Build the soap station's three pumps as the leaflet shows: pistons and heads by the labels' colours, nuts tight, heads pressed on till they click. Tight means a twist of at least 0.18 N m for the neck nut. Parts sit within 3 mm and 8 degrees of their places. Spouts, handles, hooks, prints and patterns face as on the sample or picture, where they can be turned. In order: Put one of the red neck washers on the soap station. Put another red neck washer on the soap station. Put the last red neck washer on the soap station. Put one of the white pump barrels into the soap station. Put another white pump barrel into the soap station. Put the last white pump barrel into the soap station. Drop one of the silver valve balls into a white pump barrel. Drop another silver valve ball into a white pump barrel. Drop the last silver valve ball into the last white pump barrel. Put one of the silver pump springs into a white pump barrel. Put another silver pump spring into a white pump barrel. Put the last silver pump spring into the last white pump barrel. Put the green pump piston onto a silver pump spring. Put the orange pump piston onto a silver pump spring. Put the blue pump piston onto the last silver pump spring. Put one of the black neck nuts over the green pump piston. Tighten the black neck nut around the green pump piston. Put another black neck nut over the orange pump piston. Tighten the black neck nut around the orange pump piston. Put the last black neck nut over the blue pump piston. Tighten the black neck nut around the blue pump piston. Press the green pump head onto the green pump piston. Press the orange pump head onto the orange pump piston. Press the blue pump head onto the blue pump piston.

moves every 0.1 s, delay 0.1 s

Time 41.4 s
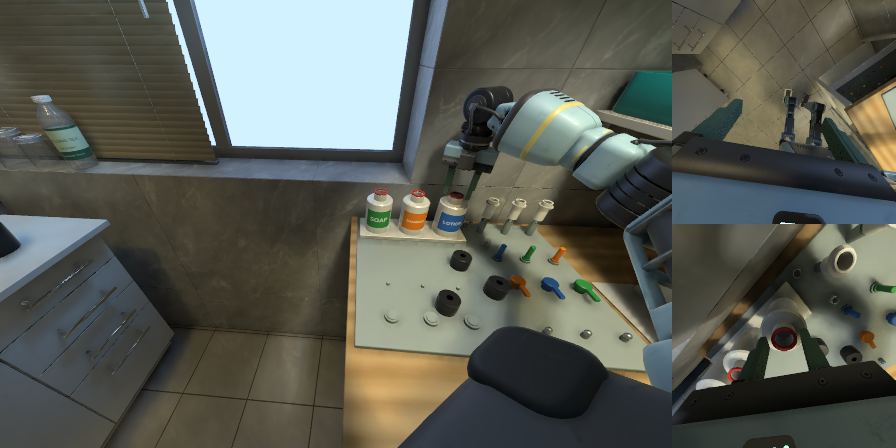C537 R577577388500600499582500442044e604537318 L415528243500600500584500555110e394485170 E467536

R510486500500497500500
R518493501500496500497
R528499503500493500500
R536502503500491500500
R541504503501489500500
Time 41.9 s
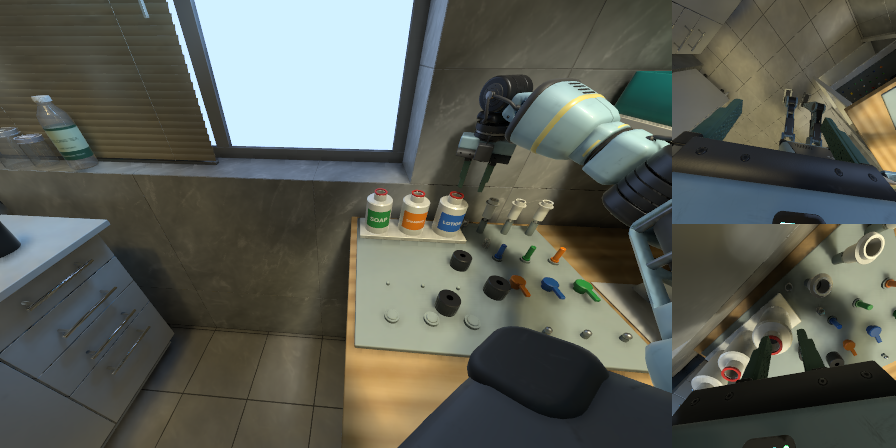C537 R587572389500600500586500450037e605536317 L415528243500600500584500555110e394485170 E467536

R542505504501489500500
R534504503500491499500
R524503502500494499500
R513501501500497500500
R507501501500498500500
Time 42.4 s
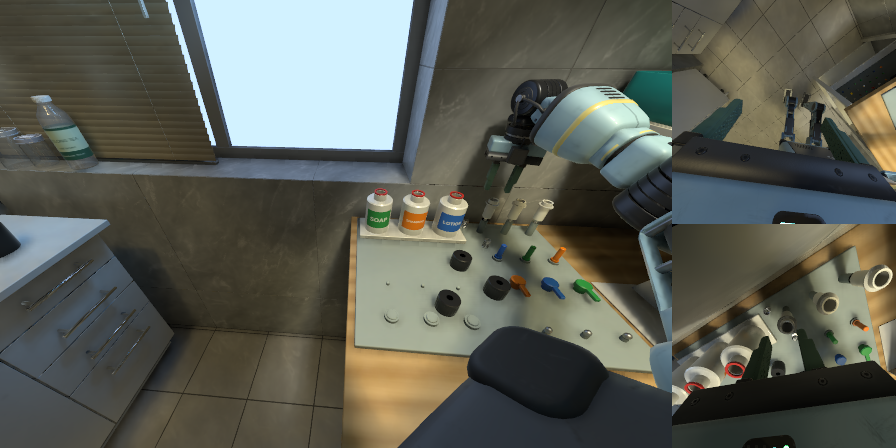C537 R605575390500600500593500464037e608537315 L415528243500600500584500555110e394485170 E467536

hold
hold
hold
hold
hold
R500508499
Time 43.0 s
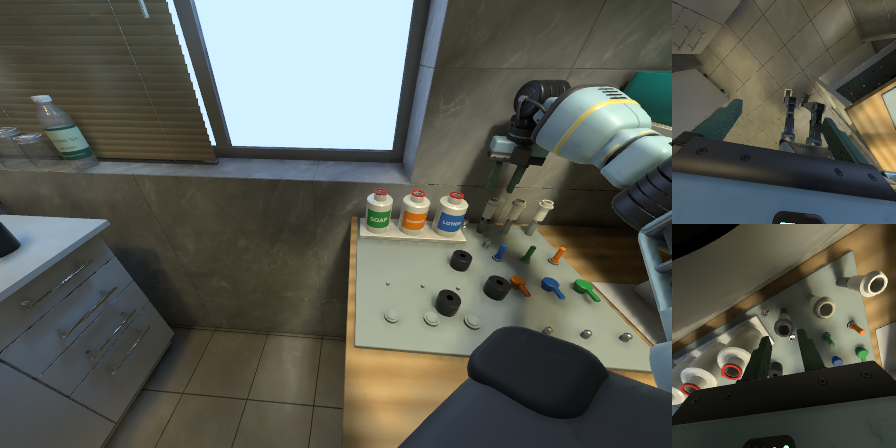C537 R605575390500600500594500465037e608537315 L415528243500600500584500555110e394485170 E467536

R499516499
R500520499
R500518500
R500513500
R500506500
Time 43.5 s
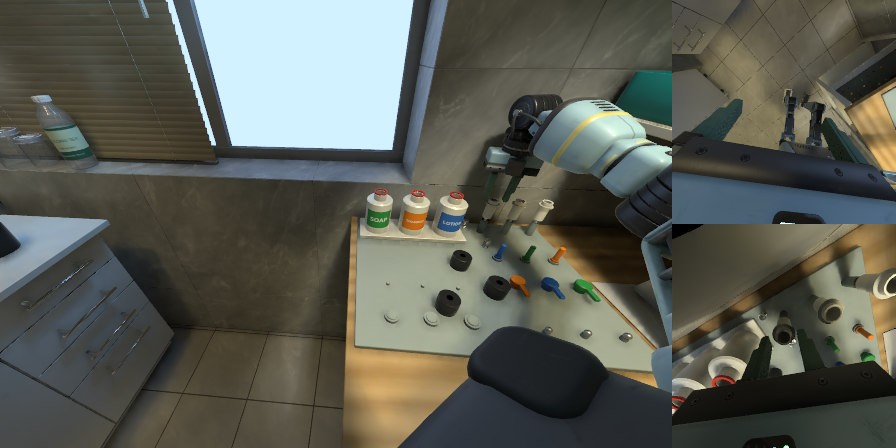C537 R605582390500600500594500465037e609540314 L415528243500600500584500555110e394485170 E467536

R500502500
hold
hold
R500500500500500500495
hold
R500500500500500500495
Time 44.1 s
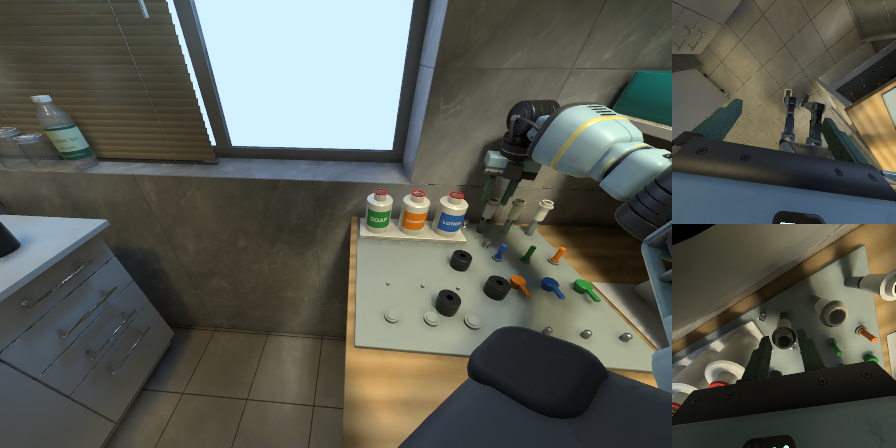C537 R605584390500600500594500465033e610540314 L415528243500600500584500555110e394485170 E467536

hold
R500500500500500500495
hold
R500500500500500500495
hold
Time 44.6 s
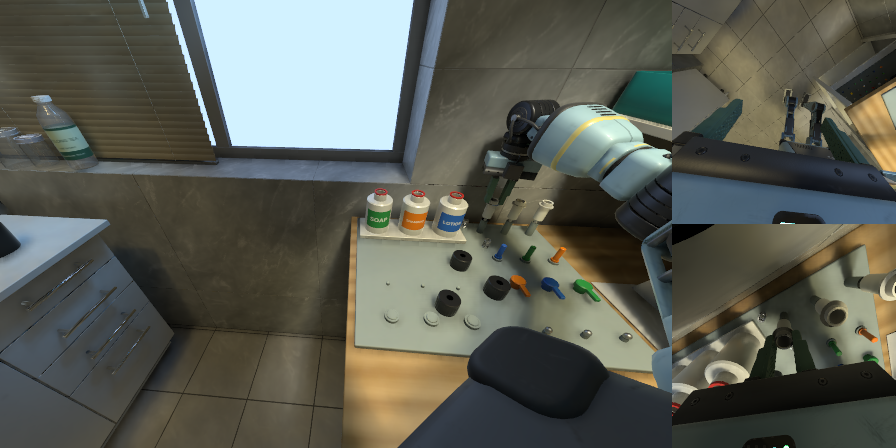C537 R605584390500600500594500465023e610540314 L415528243500600500584500555110e394485170 E467536

hold
hold
R500495500500500500505
R500485500
R500476500
R500470500
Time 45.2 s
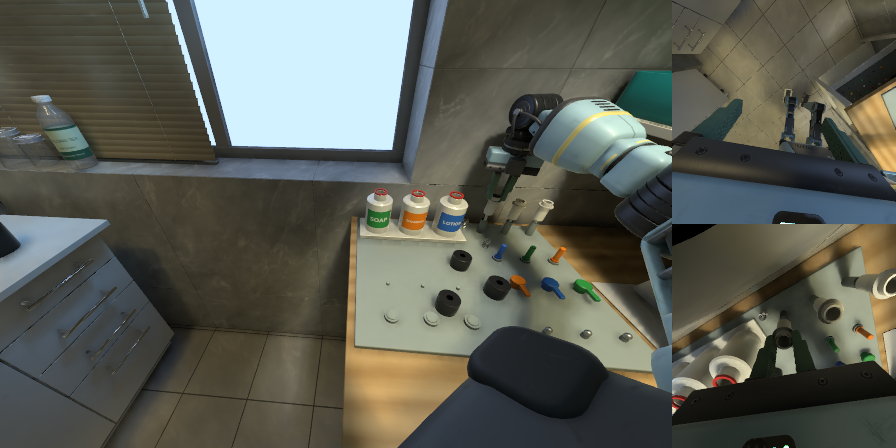C537 R605580390500600500594500465023e609539314 L415528243500600500584500555110e394485170 E467536

R498463500
R495456500e487480506
R489455500500501500500
R481458501500502499500
R475468501500503499500
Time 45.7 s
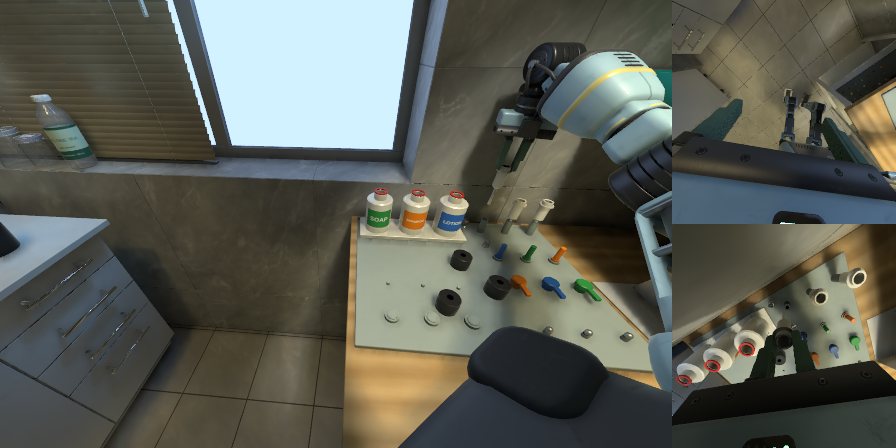C537 R602557390499600500593501464023e604531317 L415528243500600500584500555110e394485170 E467536

R473479501500503500500
R469485501500503500500
R458486501500504500500
R450488501500505500500
R447491502500505500500
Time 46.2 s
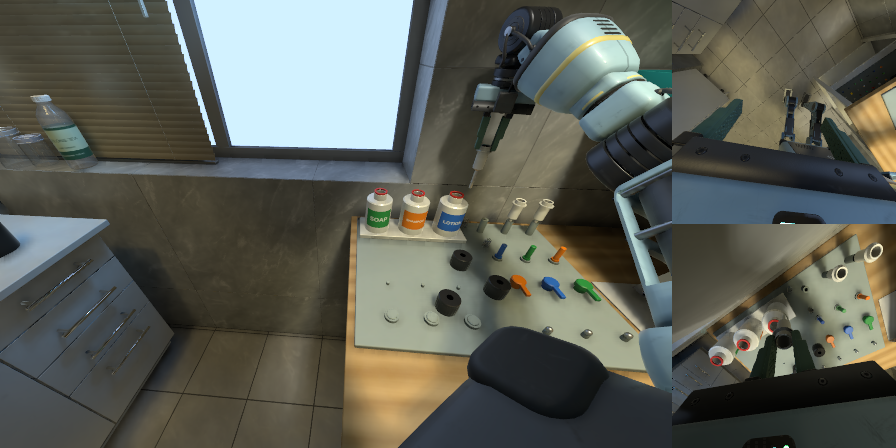C537 R583546391500600500591500458023e595524321 L415528243500600500584500555110e394485170 E467536

R446495502500505501500e477493508
R446498502500505501500e475492508
R447499502500505500500
R446501501500505500500
R446503501500505501500
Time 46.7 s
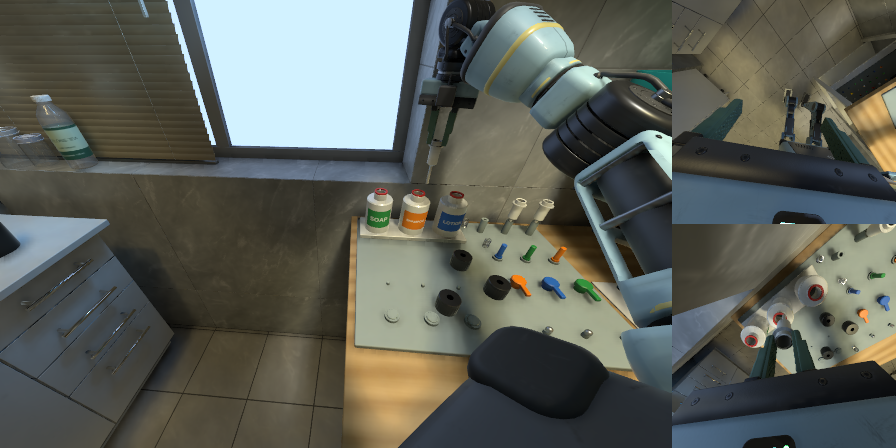C537 R557544392501600500587500450023e581521326 L415528243500600500584500555110e394485170 E467536

R448504502500505501500
R454504502500504500500
R464503501500503500500
R476502501500502500500
R488501501
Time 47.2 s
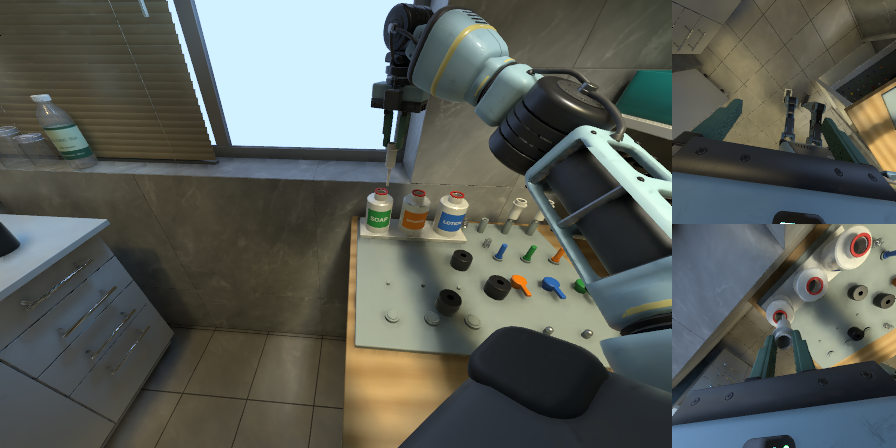C537 R529546392500600500582500443023e563520329 L415528243500600500584500555110e394485170 E467536

R495501500500501500500
hold
hold
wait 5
R500508500
R501518500
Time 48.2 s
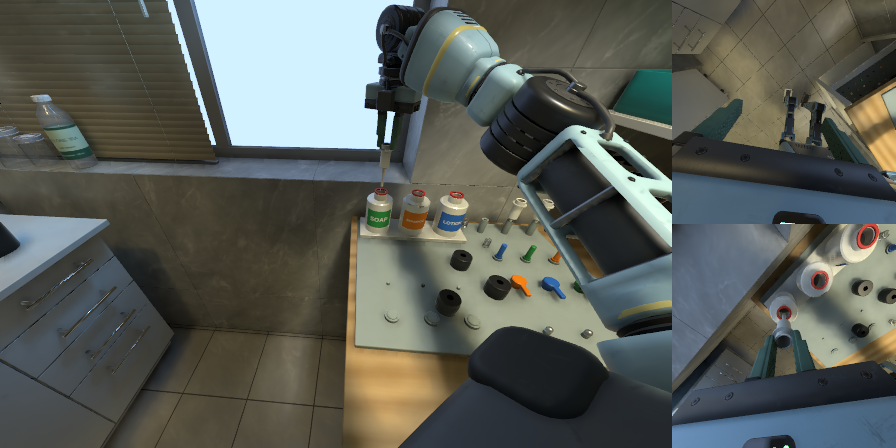C537 R527546393500600500581500442023e560520329 L415528243500600500584500555110e394485170 E467536

R501529500500500501500
R500535500
R500531500
R499522500
R499514500
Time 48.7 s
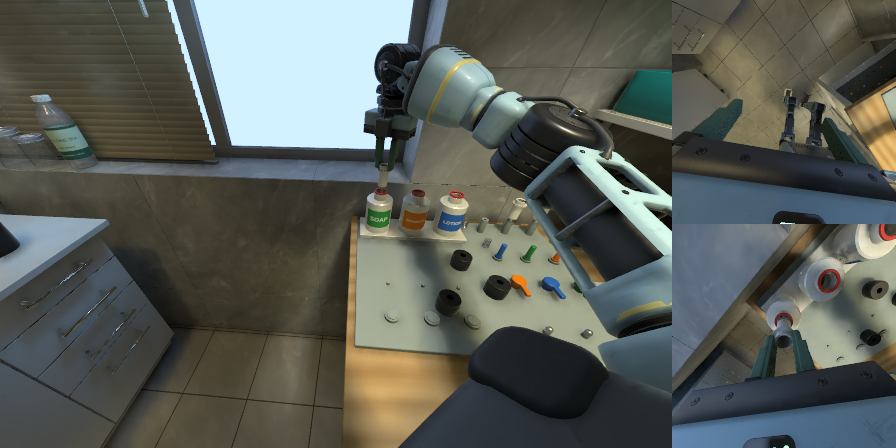C537 R527560393500600500581500442023e568528331 L415528243500600500584500555110e394485170 E467536

R500511500
R500513500
R500518500
R500520500
R500518500
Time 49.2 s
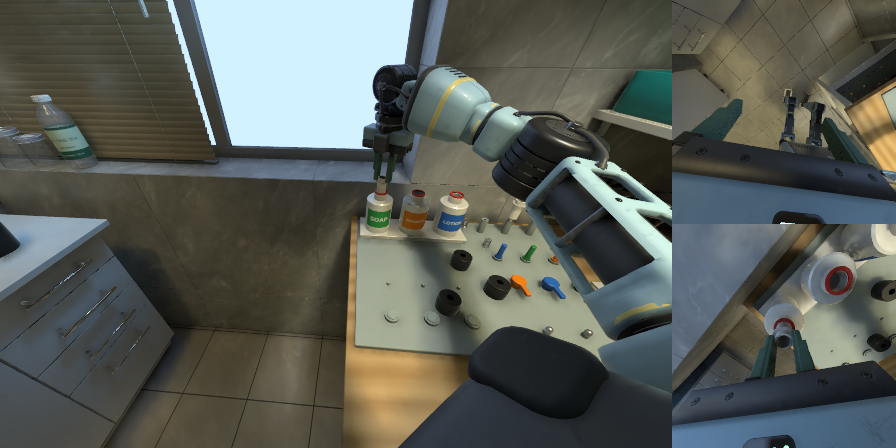C537 R527569393500600500581500442023e570532331 L415528243500600500584500555110e394485170 E467536

R500512500
R500506500500500500510
hold
R500501500
hold
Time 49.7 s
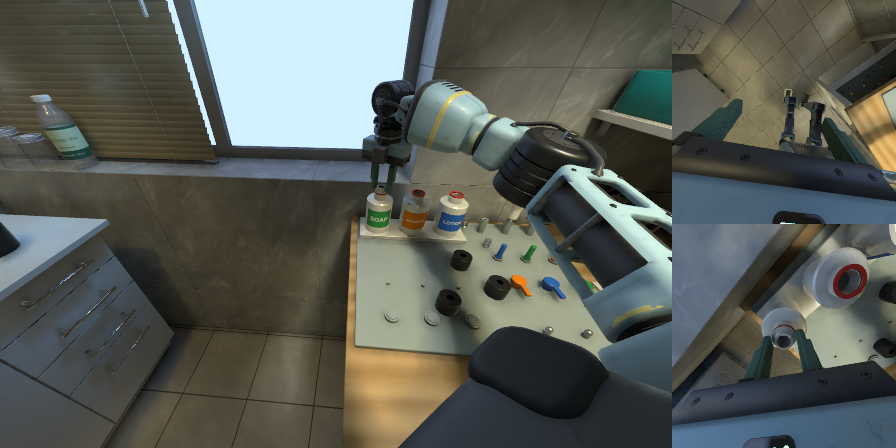C537 R527575393500600500581500442033e571534331 L415528243500600500584500555110e394485170 E467536

hold
hold
R501491500
R502481500
R510475499
R520475499501500499503
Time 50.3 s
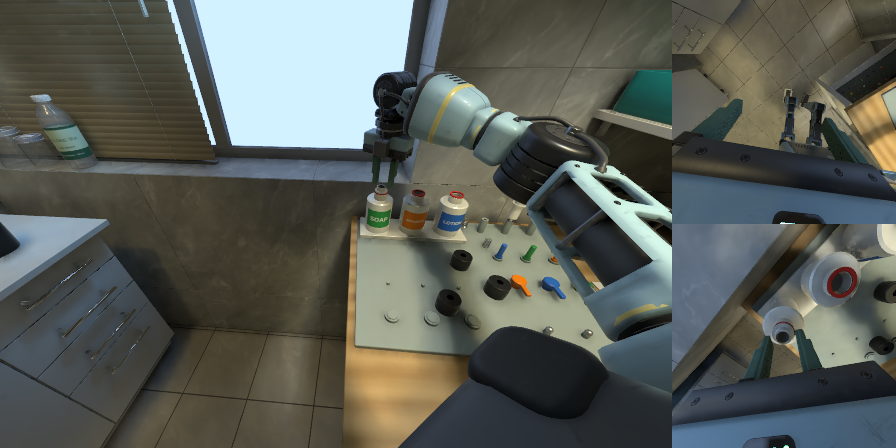C537 R528570393500600500581500442033e571533331 L415528243500600500584500555110e394485170 E467536

R529485500
R535497499501500499500
R542504499
R548506498501500500500
R550506498501500499500e535503486
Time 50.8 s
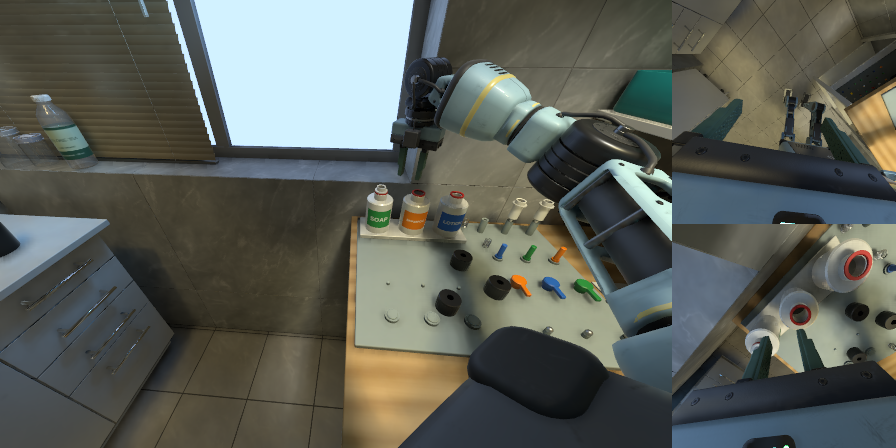C537 R547565392501600502581500442036e582531328 L415528243500600500584500555110e394485170 E467536

R550506498501500499500
R550505498501500499500
R550505499502500499500
R550506499
R550506498501500499500
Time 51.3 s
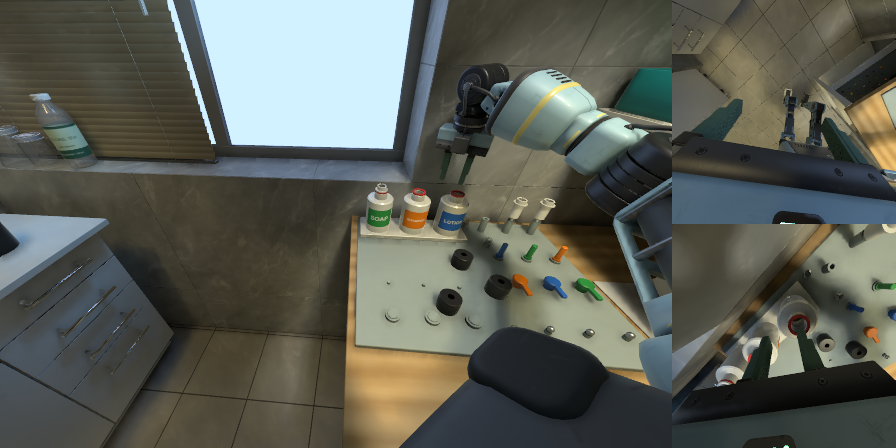C537 R572568391502600505581501442036e600534320 L415527243500600500584500555110e394485170 E467536

R550505498501500498500
R550505498
R550506499501500499500
R550506499502500499500
R549505498502500499500
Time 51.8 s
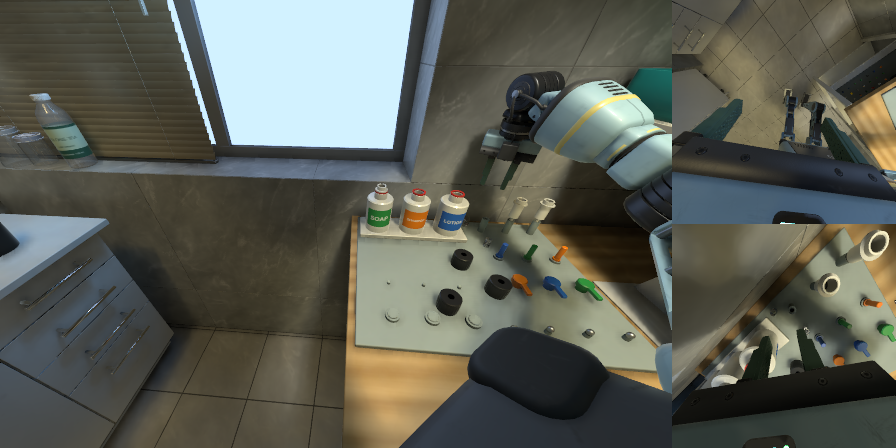C537 R602571390504600507581501442036e610537313 L415527243500600500584500555110e394485170 E467536

R546505498
R536504499501500499500
R526503499
R515501500
R507501500
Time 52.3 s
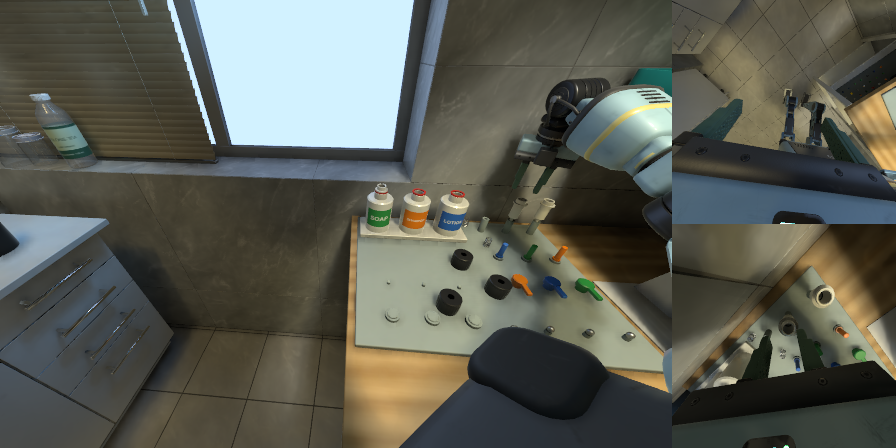C537 R622573389505600508581501442036e614539310 L415527243500600500584500555110e394485170 E467536

hold
R500500500500500499500
hold
hold
hold
R500508499
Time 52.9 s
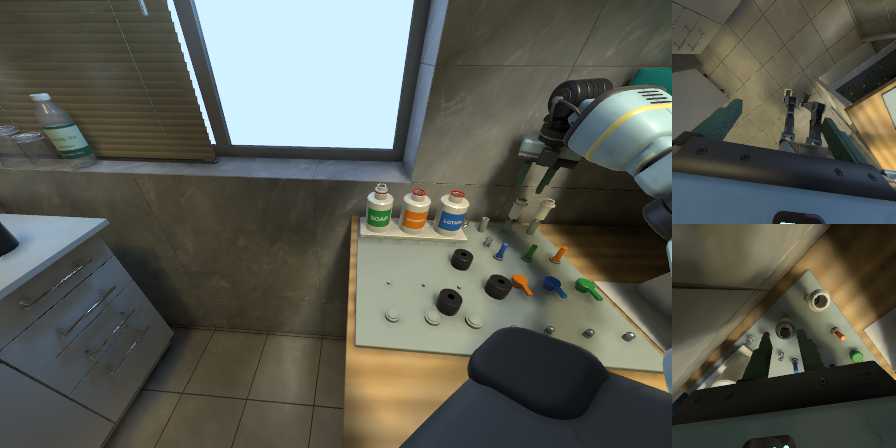C537 R623574389506599509581500442036e614539310 L415527243500600500584500555110e394485170 E467536

R500516499
R500519499
R500518499
R500512500
R500506500
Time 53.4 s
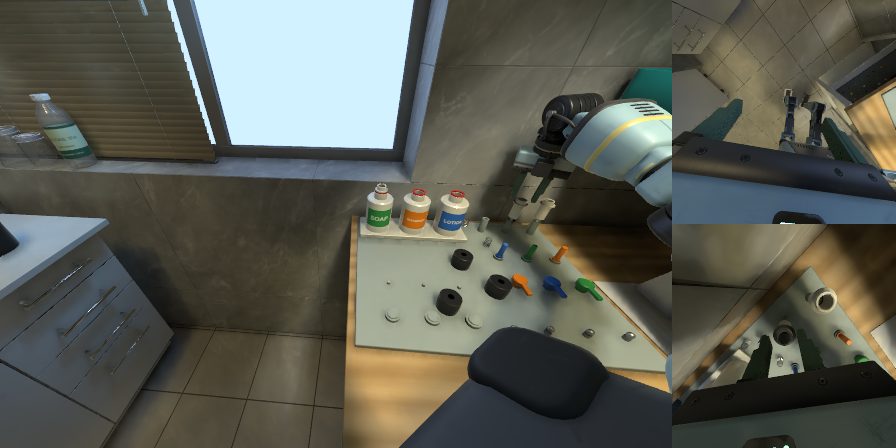C537 R623581388506599508581500442036e616541308 L415527243500600500584500555110e394485170 E467536

hold
hold
hold
R500500500500500500495
hold
hold
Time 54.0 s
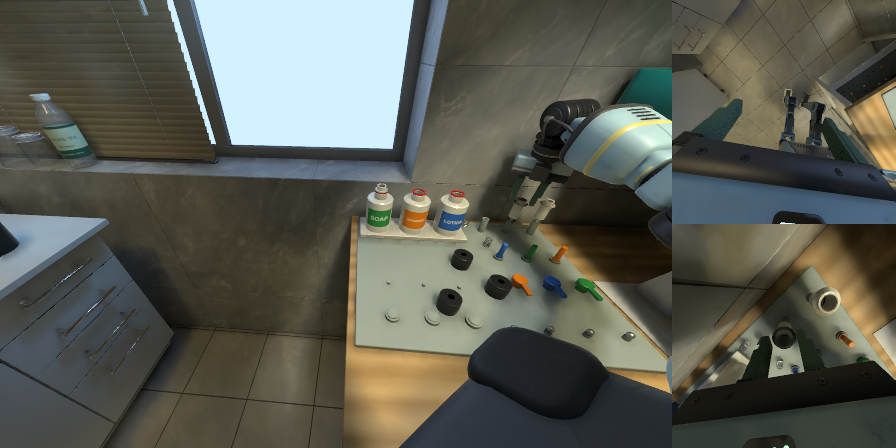C537 R623582388506599509581500442036e617541308 L415527243500600500584500555110e394485170 E467536

R500500500500500500495
hold
R500500500500500500495
hold
R500500500500500500495
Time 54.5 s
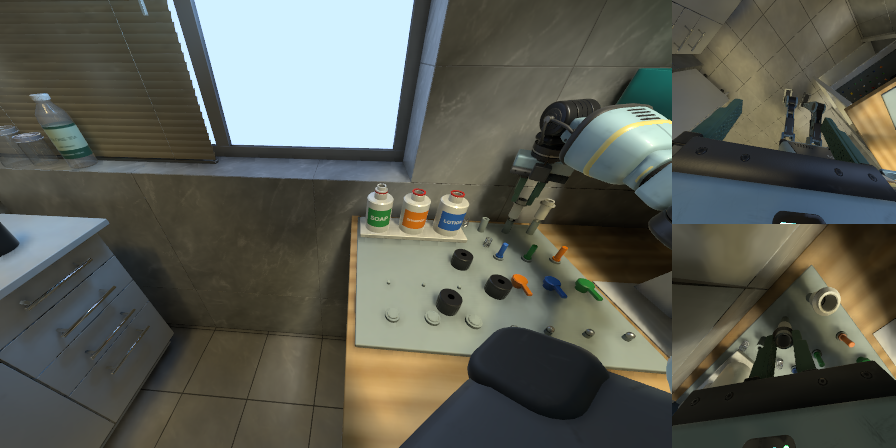C537 R623583388506599509581500442023e617541308 L415527243500600500584500555110e394485170 E467536

hold
R500500500500500500495
R500495500
R500486500e498494501
R500476500e496491502
R500470500e494491504
R496466500e492490505
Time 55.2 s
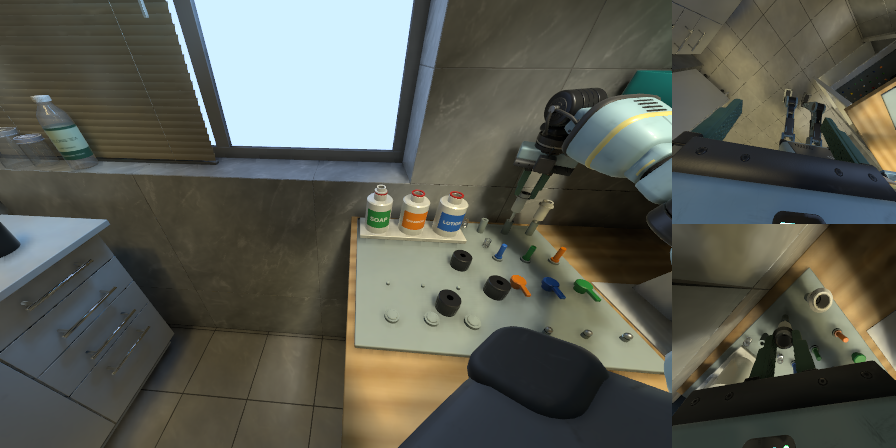C537 R623576389506599509582500442023e616540309 L415528243500600500584500555110e394485170 E467536

R491461501e489486507
R484463501
R477473500
R469480501
R460480501
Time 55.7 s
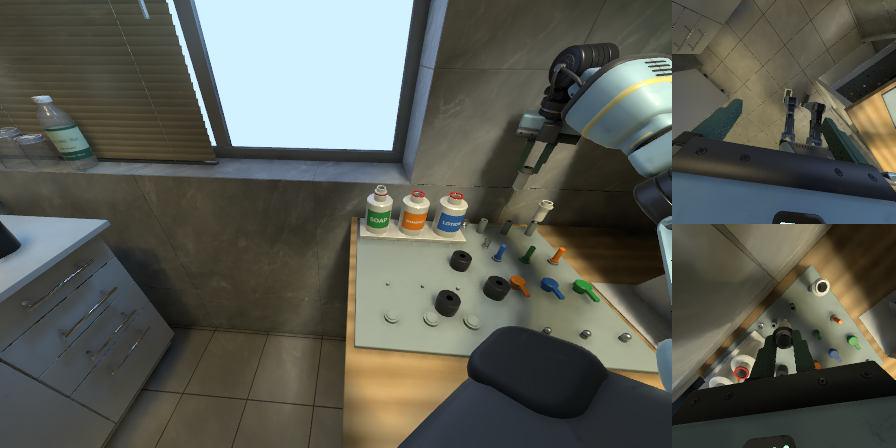C537 R614559389506599509581500442023e611534313 L415529244500600500584500555110e394485171 E467536

R454480501
R451481501
R450483501
R450485501
R449488501e479489510
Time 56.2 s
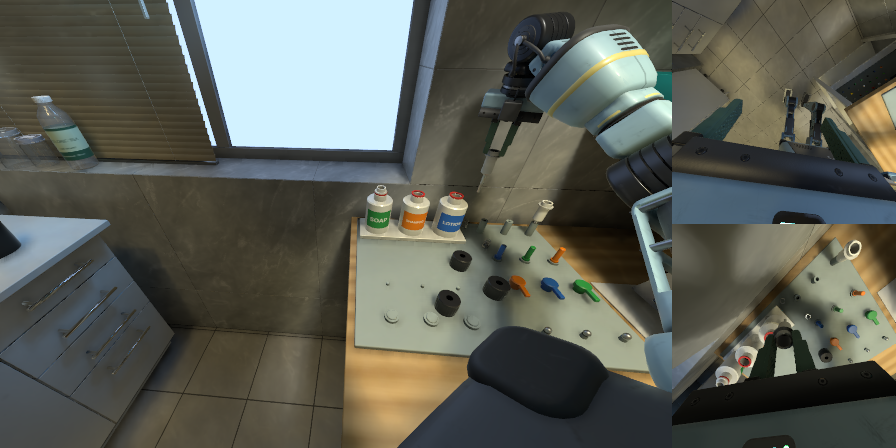C537 R589548390506599509581500442023e603530318 L415529244500600500584500555110e394485171 E467536

R448492501e478489509
R448495501
R449499501
R455502501
R466504501
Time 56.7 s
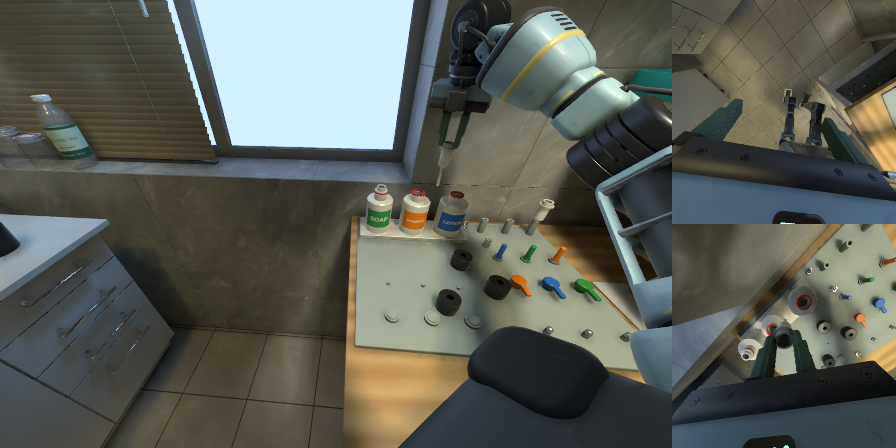C537 R561545390506599509581500442023e590525324 L415528243500600500584500555110e394485170 E467536

R478503501
R489502500
R496501500
hold
hold
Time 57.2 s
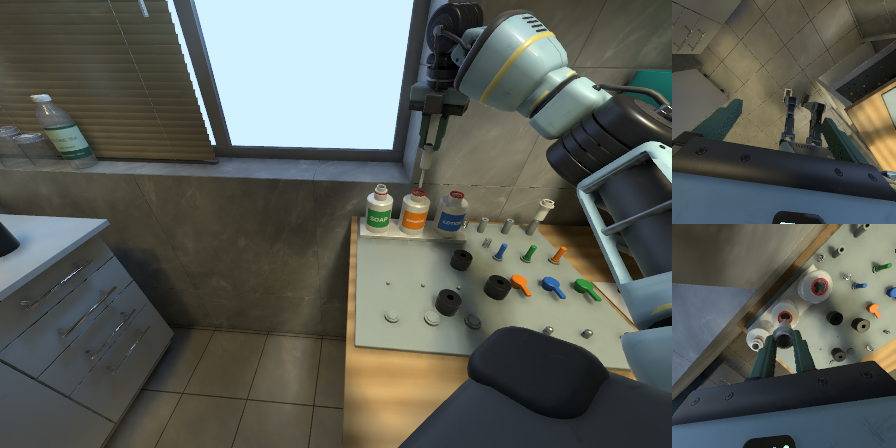C537 R552546390506599509581500442023e584524326 L415528243500600500584500555110e394485170 E467536

R500500500
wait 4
R500509500
R500519500
R500529500
R500535500
R500531500
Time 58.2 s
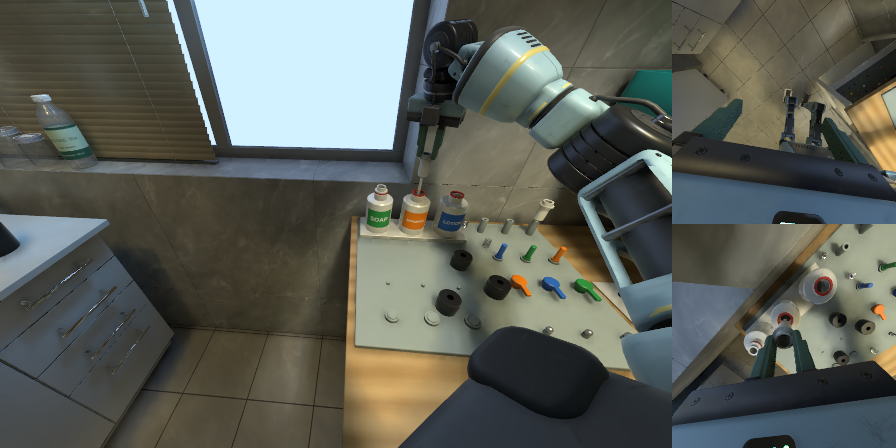C537 R552553390506599509581500442023e587528326 L415528243500600500584500555110e394485170 E467536

R500522500
R500514500
R500511500
R500514500
R500518500
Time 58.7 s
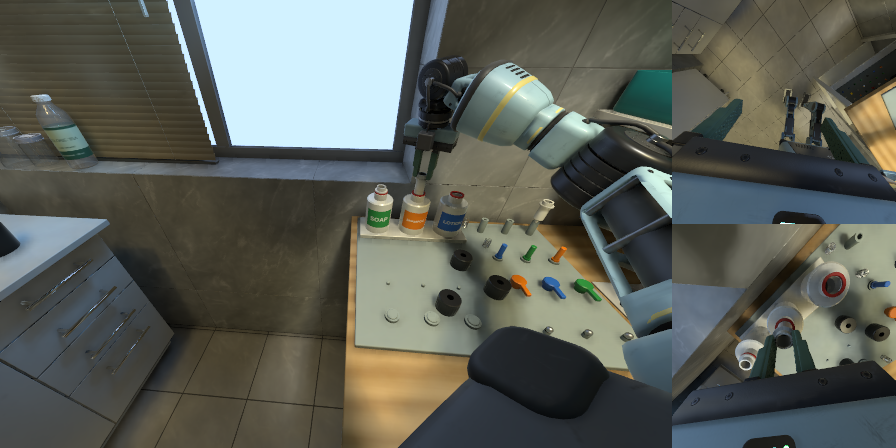C537 R552565390506599509581500442023e590533325 L415528243500600500584500555110e394485170 E467536

R500520500
R500518500
R500513500
R500506500500500500510
R500502500
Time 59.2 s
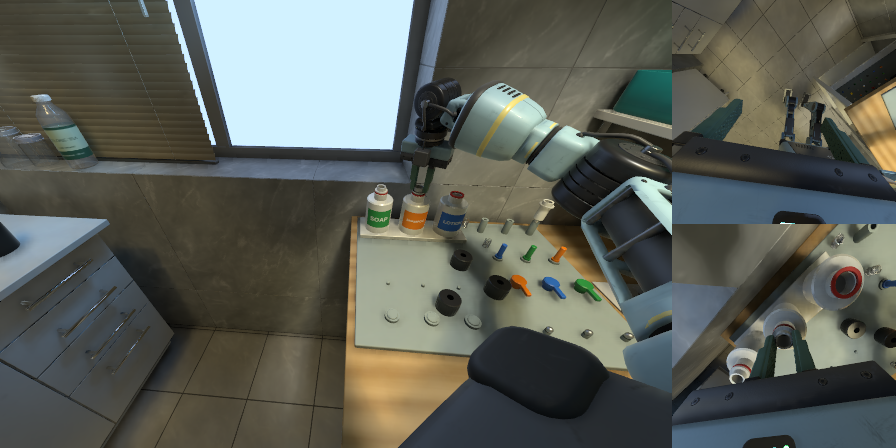C537 R552574390506599509581500442023e592537325 L415528243500600500584500555110e394485170 E467536

R500501500
hold
hold
hold
R500490500
R502480500
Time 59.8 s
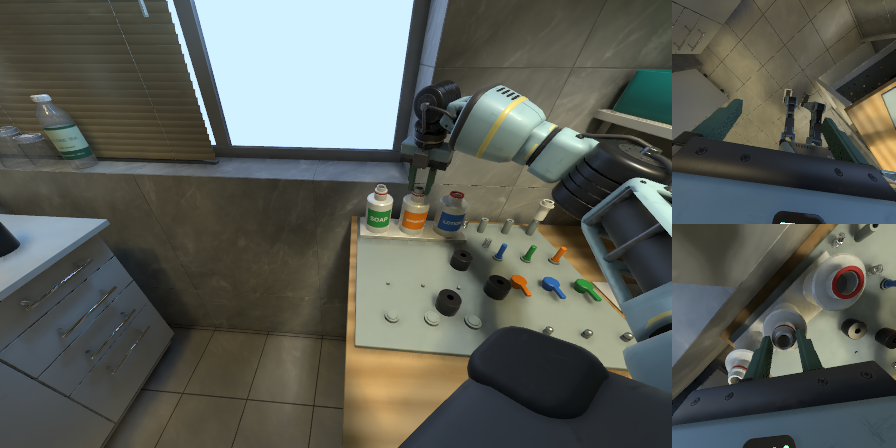C537 R552575390506599509581500442033e592537325 L415528243500600500584500555110e394485170 E467536

R511475500501502500500
R522477499501504500503
R531487499501505499500e515493491
R537498499501506499500e520500489
R544504499501508499500e523504487
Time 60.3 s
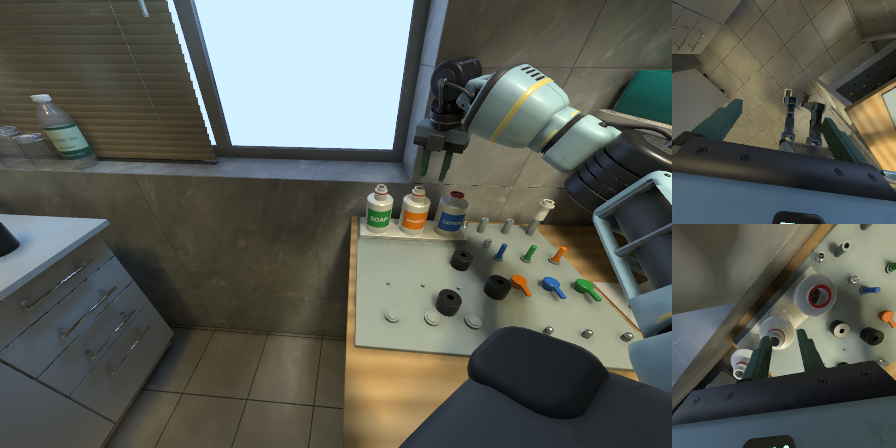C537 R559565390507599510579501439036e596533323 L415528243500600500584500555110e394485170 E467536

R549506499501509499500
R551506498501509499500
R552506498501509498500
R552506498501509498500
R552506498501508498500
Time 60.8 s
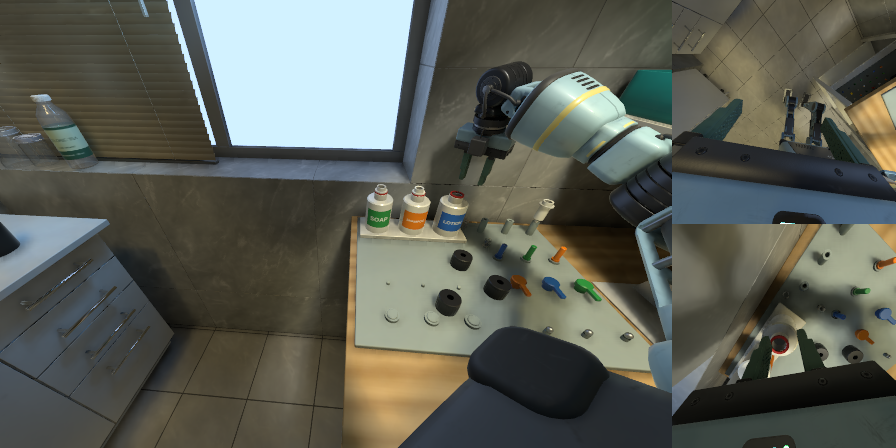C537 R587567389511599510567500426036e608536315 L415528243500600500584500555110e394485170 E467536

R552506498502508499500
R552506498502509499500
R552506498501509498500
R551506499501509498500
R550505499501509498500
